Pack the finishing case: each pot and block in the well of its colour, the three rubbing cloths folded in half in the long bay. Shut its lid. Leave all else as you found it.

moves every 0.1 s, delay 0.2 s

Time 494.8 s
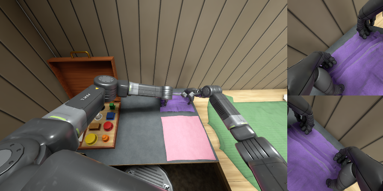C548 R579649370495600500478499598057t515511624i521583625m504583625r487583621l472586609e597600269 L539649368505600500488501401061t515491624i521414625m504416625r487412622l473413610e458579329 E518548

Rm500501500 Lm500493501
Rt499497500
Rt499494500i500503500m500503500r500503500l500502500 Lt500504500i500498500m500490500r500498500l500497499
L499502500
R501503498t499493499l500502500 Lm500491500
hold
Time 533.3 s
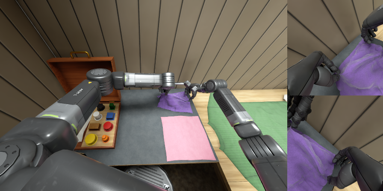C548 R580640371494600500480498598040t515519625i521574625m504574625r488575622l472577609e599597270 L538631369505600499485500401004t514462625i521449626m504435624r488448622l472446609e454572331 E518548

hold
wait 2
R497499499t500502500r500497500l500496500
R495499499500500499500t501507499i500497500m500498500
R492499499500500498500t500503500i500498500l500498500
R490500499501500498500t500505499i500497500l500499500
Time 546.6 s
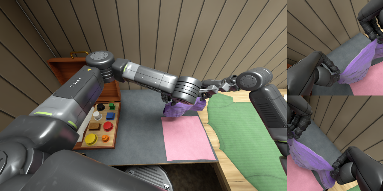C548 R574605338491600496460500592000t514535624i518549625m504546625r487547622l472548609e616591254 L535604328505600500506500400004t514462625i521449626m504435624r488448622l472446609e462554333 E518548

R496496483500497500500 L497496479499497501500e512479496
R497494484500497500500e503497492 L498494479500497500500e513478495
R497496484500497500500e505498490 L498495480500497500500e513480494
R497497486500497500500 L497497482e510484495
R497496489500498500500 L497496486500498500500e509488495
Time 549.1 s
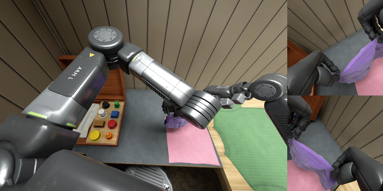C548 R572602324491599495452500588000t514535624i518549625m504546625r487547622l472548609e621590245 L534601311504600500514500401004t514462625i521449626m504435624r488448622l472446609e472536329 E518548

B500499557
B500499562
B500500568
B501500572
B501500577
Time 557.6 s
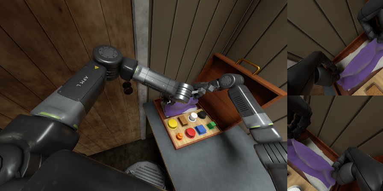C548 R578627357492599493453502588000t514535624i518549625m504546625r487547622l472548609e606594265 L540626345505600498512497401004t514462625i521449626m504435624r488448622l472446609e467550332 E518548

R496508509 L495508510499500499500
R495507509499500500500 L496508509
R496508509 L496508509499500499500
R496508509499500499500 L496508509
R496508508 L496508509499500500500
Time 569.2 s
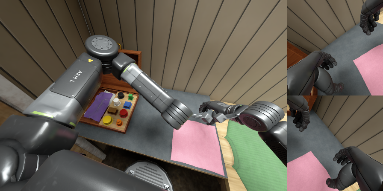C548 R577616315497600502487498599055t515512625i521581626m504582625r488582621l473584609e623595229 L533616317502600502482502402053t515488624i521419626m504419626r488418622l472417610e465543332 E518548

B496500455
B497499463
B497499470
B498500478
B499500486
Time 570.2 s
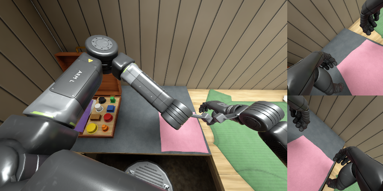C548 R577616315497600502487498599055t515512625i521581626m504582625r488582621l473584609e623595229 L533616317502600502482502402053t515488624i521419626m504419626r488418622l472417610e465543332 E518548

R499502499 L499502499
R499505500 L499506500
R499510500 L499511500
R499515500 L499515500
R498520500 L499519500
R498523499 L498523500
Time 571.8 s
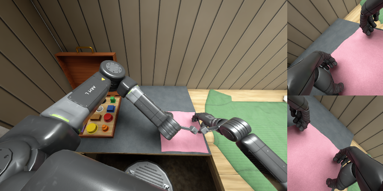C548 R578644316498600501488499599055t515512625i521581626m504582625r488582621l473584609e618603222 L533644317502600500481501402053t515488624i521419626m504419626r488418622l472417610e466565331 E518548

R499502500 L499502500
hold
hold
hold
R499500500 L499500499
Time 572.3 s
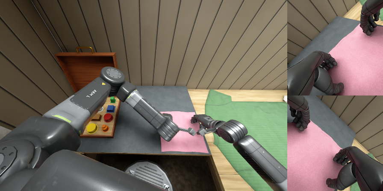C548 R578648316498600500488499599055t515512625i521581626m504582625r488582621l473584609e617605222 L533648318502600501481501402053t515488624i521419626m504419626r488418622l472417610e465570331 E518548

R499503500 L499503500
R499506500 L499506500
R499507499 L499506500
R499505499 L499505499
R499504499 L499504499
L499503499
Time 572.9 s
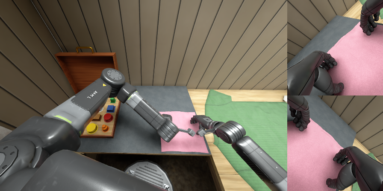C548 R578650316498600501488499599055t515512625i521581626m504582625r488582621l473584609e617605221 L533650318502600501481501402053t515488624i521419626m504419625r488418622l472417610e465572330 E518548

hold
R499503500 L499502500
Lt501501500
Rt501501500
R499502499m500500501
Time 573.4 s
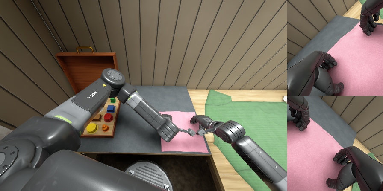C548 R578650316498600500488500599055t515512625i521581626m504582625r488582621l473584609e617605222 L534650318502600501481501402053t515487624i521419626m504419625r488418622l472417610e465572331 E518548

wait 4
R499503499t500503500i500497500m500497500r500497500l500497500 Lt501497500i500503499m500503500r500503500l500501500
Rt500505500i500495500m500495500r500495500l500495500 Lt501495500i500505500m500505500r500505500l500503500
Ri500495500l500495500 Li500505500r500505500
Ri500495500m500495500r500495500l500495500 Li500505500r500505500l500503499
Rt500501500i500494500m500499500r500495500l500495500 Lt500495500i500505500m501500500r500505500l500503499
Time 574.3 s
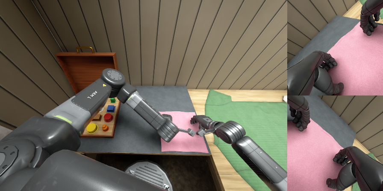C548 R578650316498600501488499599053t515512625i521578626m504581626r488579621l473581609e617605222 L534650318502600501481501402052t515487624i521422625m504419625r488421622l473418610e465572331 E518548

R499503499i500495500r500495500l500495500 Li500505500r500505500l500504500
Ri500494500r500495500l500495500 Li500505500r500506500l500506500
Ri500494500r500496500l500495500 Lt500495500i500505500r500506500l500506500
Ri500494500r500496500l500495500 Lt500495500i500505500r500506500l500505500
Ri500494500r500496500l500495500 Lt500494500i500505500r500506500l500505500
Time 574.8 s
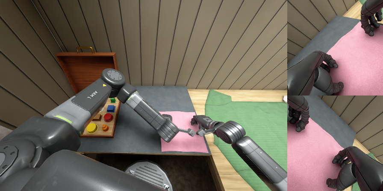C548 R578650316498600501488499599049t515512625i521570626m504581626r488571621l472573609e617605222 L534650318502600501481501402046t515485624i521430625m504418625r488429622l472424609e465572331 E518548

Ri500494500r500496500l500495500 Li500505500r500506500l500505500
Ri500494500r500496500l500495500 Lt500494500i500505500r500506500l500505500
Ri500494500r500496500l500495500 Lt501498500i500505500r500506500l500505500
Ri500493500r500496500l500495500 Li500505500r500506500l500505500
Ri500492499r500496500l500495500 L499501501i500506500r500506500l500505500
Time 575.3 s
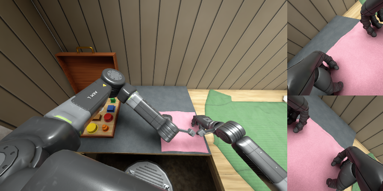C548 R578650316498600501488499599044t515512625i521561626m504581626r488565621l472565609e617605222 L534650318502600500481501402041t514484625i521437626m504418625r488439622l472433609e465572331 E518548

Rt501506499i500495498m500498499r499500500l500503500 Li500506500m499500500r500506500l500505500
R499503498t501511499i500493497m500497499r499500500l500504500 L499502500i500507499r500506500l500505500
Rt501514499i500492497m500496500l500503500 Li500508499r500506499l500505500
Ri500492498m500497500r500499500 Lt500494500i500504499m500501500r500493500l500495500
R499503499t501511499m500497500r501498500l500498500 L499502498499501500500t500489499i499506498m500503500r500488500
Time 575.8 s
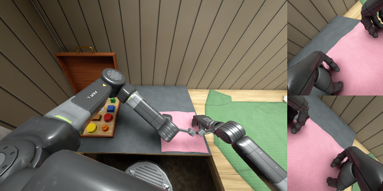C548 R578650316498600501488498599037t515516624i521557626m504579625r487562621l472563609e617605221 L534650318502600501481501402037t515484625i521443626m504419625r488448622l472441609e465572330 E518548

R499503500t500509499i499496500m500495500r501497500l500497500 Lt501485498i499509497m500505500r500490500l501495500
Rm500494500 Li499509497r500497500l501500500
R499502500t500509498i500497499r500497500l501497500 Lt501491498i500506498m501505499r500501500l500502500
Rt501507499i500496499m500494499r500497500l501497500 L498502499t500495499i500504499m501505499r500502500l500503500
Rm500494499r500497500l500497500 Lm500505500r500502500
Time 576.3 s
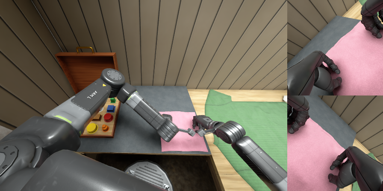C548 R578650316498600501488499599021t515527624i520547624m504576625r488559621l472561609e617605222 L534650318503600501481501402019t516470623i521452624m504421625r487440622l473437609e465572331 E518548

R499499499500500500500 L499499499500500500500t499501502i500499501m500499501r500505500l500504500
Rt500503500i500497499m500494500r500497500l500497500 Lt499501502r500505500l500505500
Rt500504499i500497499m500495500r500497500l500497500 Lt499499501m500499500r500506500l500505500
Rt500505499i500497499m500496500r500496500l500496500 Lt500496500r500506500l500505500
Rm500496500 Lt500496500r500506500l500505500
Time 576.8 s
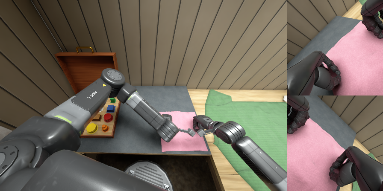C548 R578650316498600501488498599010t516533623i521545624m504570624r488555621l472557609e617605221 L533650318502600501481502402015t515468624i521453624m504422625r487445622l472442609e465572330 E518548

Rt500505499 Lt500495500r500505500l500505500
Rt500499502i500502501r500497500l501497500 Lt500495500
Rt500502502m500496501r500496500l500496500 L499500501t500494500
Rt500503501 Lt500493499i500498501
Rt500506500m500495500l500498500 Lt500492499
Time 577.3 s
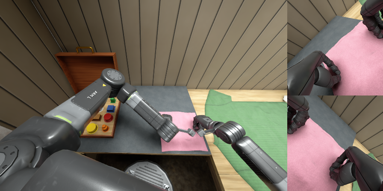C548 R578650316498600501488498599007t515534623i521545624m504566625r488550622l472552609e617605221 L534650318502600501480501402013t515465625i521452625m504421625r487453622l472450609e465572331 E518548

Rt500507499m500493499 Lt500491499
Rt500507499 Lt500494499i500502499r500495500l500498500
R499499500t500508500m500494500 L499500501t501488496i500507498m500503500r500489500l501490500
R499498501m500494500 L499499502t502478490i499513495m500506499
R500497501t500509499m501494500 L499497501t504469484i498519492m500509498
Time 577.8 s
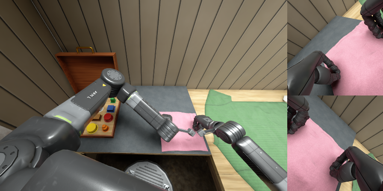C548 R578650316498600501488498599001t515537625i521548625m504558625r488547621l472549609e617605221 L534650318502600500480501402010t515461626i521449626m504421625r487452622l472450609e465572331 E518548

R500496500t500506498i500503500m501496498r500507500l500504500 L499495500t505470484
R499495499t500495498i500511501m501502498r499514501l499512501 L499494499t506486493i499505498m500503500r500496500l499495500
R499494499t501491496i500516499m500511498r499518502l499517501 L499493498t505515503i501486502m500497501r500491500l500490501
R499494498501500500500t501485498i500520499m500515499r500517500l500516500 L499494497501500500500t502532505i501474502m500494502r500487500l500486501
R499495496502500500500t500482500i500518499m500517500r500516499l501514499 L499496496502500500500t503530505i501471501m500494501r500485500
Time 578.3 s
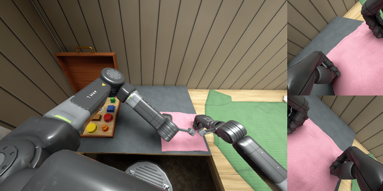C548 R578649316498600501488499599000t514539625i521551626m504554625r488554622l472553610e617605221 L533649318502600501480501402000t511446619i520455624m504430624r487442622l473440609e464571331 E518548

R499497494502500499500t500486501i500514500m500512501r500511499l501509500 L499498494502500500500t503526503i500479501r500490500l500491499
R499498493502500499500i500507501r500507500l501510499 L499499492502500500500i499491500r500494500l500494499
R499499493502500500500 L499499492502500500500
R499499494502500500500 L499499493502500499500i500499500
R499500495502500500500l500501500 L499500496502500499500
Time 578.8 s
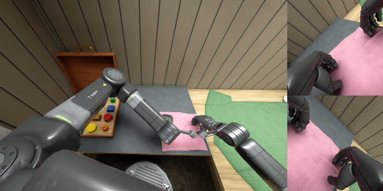C548 R578647314498600504488496599042t515519624i521576625m504575625r487576622l472575610e618604218 L533647316502600504481504402041t514480624i521425626m504424625r487424622l472423610e466572330 E518548

R499501497 L499502498
L499502499
R499501500
hold
hold
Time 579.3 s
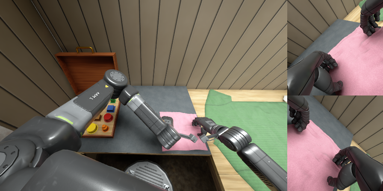C548 R578647312498600507488493599044t515517624i521576626m504576625r487577622l473579609e618603215 L533648314503600506480507402043t514482624i521424626m504423625r487423622l472421609e468573330 E518548

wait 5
R499500500 L499501501
R499503500 L499503501
R499505500 L498504500
R499505500 L499504499
R499503500 L499504499
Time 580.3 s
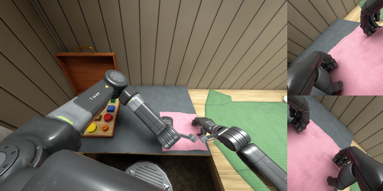C548 R578648312498600507488493599044t515517624i521576626m504576625r487577622l473579609e618604215 L533649314503600506481507402043t514482624i521424626m504423625r487423622l472421609e468573329 E518548

R499502500 L499503500
Lt501501500
L499502500
Rt501500501 Lt501501501
L499501500t502501501
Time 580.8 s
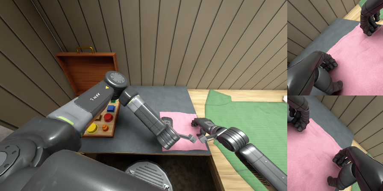C548 R578650313498600507488493599044t515517624i521576626m504576625r487577622l473579609e618604216 L533650314503600506481506402043t514482624i521424626m504423625r487423622l472421609e468574330 E518548

Lt502502501
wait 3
R499502500 L499501501
R499501501 L499501502t502503500
R499501503t501499500 L499501503
R499501504 L499501504t502502500
R499502504 L499501504
R499501504t501503500 L499501504
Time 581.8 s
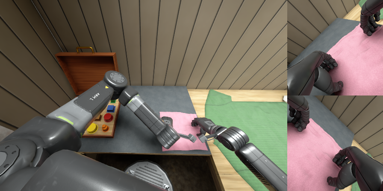C548 R578650313498600506488494599045t515516625i521576626m504576625r487577622l473579609e618604216 L533650314503600506480506402045t515484624i521424626m504423625r487423622l472421609e467574330 E518548

R499501504 L500501505t502498500
R499501505t501506500 L500501505t501497500
R500502506t501507499 L499501506501499500500t501495500
R500501506t501508499 L499501506t501493500
R500501506t500510499 L499501506t501492500
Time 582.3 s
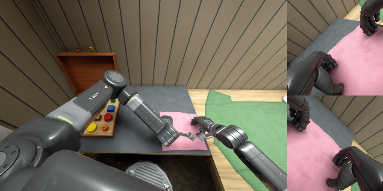C548 R578650315498600506488494599049t515512625i521576626m504576625r487577622l473579609e617605218 L533650316503600505480506402049t516488624i521424626m504423625r487423622l472421609e466574330 E518548

R499501506t500508499 L499501506t500491500
R499501505t499508499 L499501506t500490500
R499501505 L499501507t500490500
R500501505 L499501507t500490499
R500501505 L499501506t499491499
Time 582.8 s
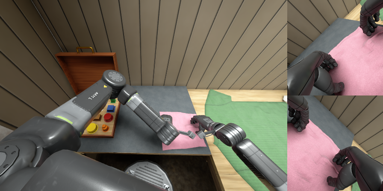C548 R578650317498600506488494599044t516518624i521576626m504576625r487577622l473579609e617606220 L533650318503600506481506402047t516486625i521424626m504423625r487423622l472421609e466574330 E518548

R499501505 L499501506t499492499
R499501505t499504500 L499501506
R500502505 L499501506
R500502504 L499501505t499496499
R500502503t499505500 L499501504
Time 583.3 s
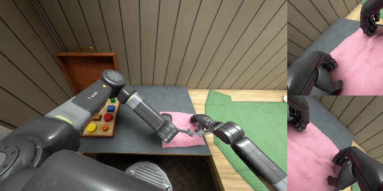C548 R578650319498600506488493599043t515518624i521576626m504576625r487577622l473579609e616606222 L533650320503600506481506402042t516481625i521424626m504423625r487423622l472421609e465573331 E518548

R500502503 L499501504
Lt499498499
R500502502 Lt499498500
Rt499508500 Lt499499500
Rt499508499 Lt498500500
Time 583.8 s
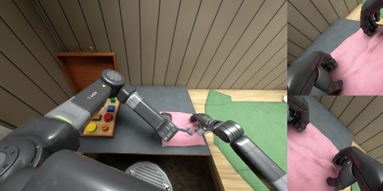C548 R578650320498600506488494599046t515515625i521576626m504576625r487577622l473579609e616607222 L533650321503600506481506402041t515480624i521424626m504423625r487423622l472421609e464573331 E518548

hold
Rt499509499 Lt498501500
L499501501
hold
R500501502 L499501501t498501500
Rt498509499 L499502502t498502500
R500501503 L499502503
R499501503 L499502504
R499501504t499504499 L499501504
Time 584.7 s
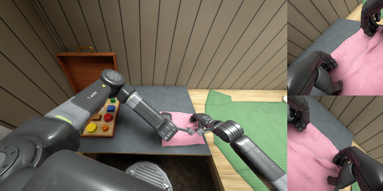C548 R578650320498600506488494599042t515520624i521576626m504576625r487577622l473579609e616606222 L534650322503600506481507402043t515482624i521424626m504423625r487423622l472421609e464573331 E518548

R499501504t500503499 L498501505t499500501
R499501504t500503499 L498502505t499499501
R500501504t500503499 L498502505t499497500
R500502504t500503500 L498502505t498495500
R499501504t501502500 L498501506t498493499
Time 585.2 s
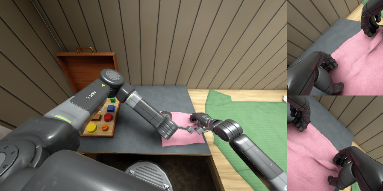C548 R578650321498600506488494599042t514519624i521576626m504576625r487577622l473579609e615607224 L534650323503600506481506402048t515487625i521424626m504423625r487423622l472421609e464573331 E518548

R499502504 L499501506t498492499
R500502504t501503500 L499501506t498491499
Lt499492499
L499501504t499492499
R499502502t500506500
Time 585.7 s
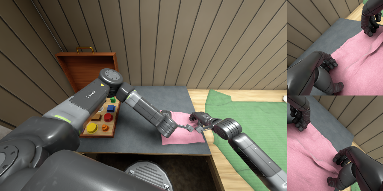C548 R578650323498600506488494599046t515516624i521576626m504576625r487577622l473579609e615607225 L534650325503600506481506402045t514484624i521424626m504423625r487423622l472421609e463572331 E518548

Lt500494500
Rt501507500 L499501502
Rt501508499
Rt501508499 Lt501496500
Rt501508499
Rt501509499
R500501502499500500500 Lt501497500
R500502502497500500500
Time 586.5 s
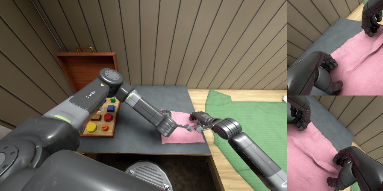C548 R578650323498600506488494599046t515515624i521576626m504576625r487577622l473579609e615607225 L534650326503600506481506402042t514481625i521424626m504423625r487423622l472421609e463572331 E518548

R499501502 Lt502497499
Rt500502500i500496500m500497500r500496500l500496500
R499500501t500499501i500494500m500495500r500495500l500495500
Ri500494500m500495500r500495500l500495500 Lt502497500
Rt500499500i500494500m500495500r500495500l500495500
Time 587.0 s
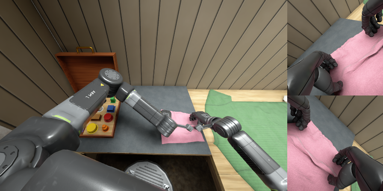C548 R578650323498600503488497599039t515521624i521574626m504574625r487575622l472576609e615607226 L534650325503600506481506402043t514482624i521424626m504423625r487423622l472421609e463572331 E518548

Ri500494500m500495500r500495500l500495500
R499501500i500494500m500495500r500494500l500495500
Ri500494500m500495500r500494500l500495500
Rt500499500i500494500m500495500r500494500l500495500
Ri500493500m500495500r500494500l500495500
